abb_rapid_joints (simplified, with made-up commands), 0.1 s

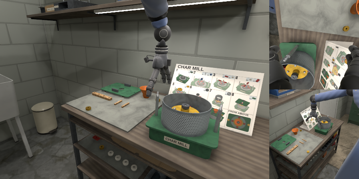R joints 108 31 -124 79 -69 19 119, 913 -295 173, 0 0 -100, 95 31 0, 152, tips 0 -115 160, 15 115 163, -15 115 162. Torso joints 739. Base. Camera 351 -758 433, 61 71 -35, 76 -65 1
MoveAbsJ [108.3,31.2,-123.6,79.1,-69.3,19.1,118.9], v10, fine, tool0;
g_MoveTo 152.3;
Set_thumb [0.0,-115.4,159.5];
Set_index [15.2,114.5,162.7];
Set_middle [-15.2,114.8,162.4];
Set_torso [739.2];
Set_base [0.0,0.0,0.0];

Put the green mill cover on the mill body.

MoveAbsJ [106.7,27.9,-122.6,77.8,-68.6,18.8,121.3], v300, fine, tool0;
Set_index [15.2,114.5,162.8];
Set_middle [-15.2,114.7,162.5];
Set_torso [740.4];
Set_base [0.3,-0.2,0.0];
